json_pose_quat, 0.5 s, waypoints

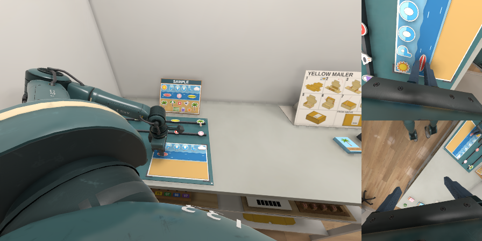R 408 -85 505, 0 0 -100, 0 100 0, 110. L 288 377 27, 0 0 -100, -77 -64 0, 13. Base. Head 45 42. Camera 88 59 548, 53 52 -67, 71 -71 0
{"right": {"position": [0.408, -0.085, 0.505], "rotation": [0.000, 0.000, -1.000, 0.000], "gripper": 0.110}, "left": {"position": [0.288, 0.377, 0.027], "rotation": [0.001, 0.906, -0.423, 0.000], "gripper": 0.013}, "base": [0.000, 0.000, 0.000], "head": [0.785, 0.735]}

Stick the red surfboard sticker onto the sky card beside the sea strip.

{"left": {"position": [0.288, 0.378, 0.016]}}
